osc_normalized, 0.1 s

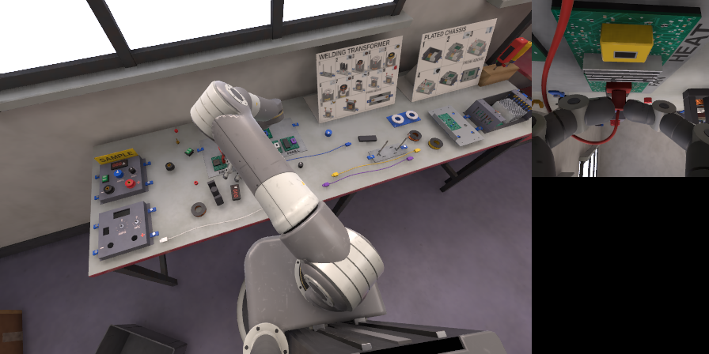R 586 244 39, -18 72 -67, -98 -21 3, 7, tips 0 -18 158, 30 107 171, 0 13 160, -30 106 170. Base. Camera 6 148 852, 49 -7 -87, -13 -99 0

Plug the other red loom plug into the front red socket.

[0.000, 0.000, 0.000, 0.000, 0.000, 0.000, 0.65, 0.000, -0.007, -0.004, 0.000, 0.009, -0.005, 0.000, 0.009, 0.001, 0.000, 0.019, -0.012, 0.000, 0.000, 0.000]
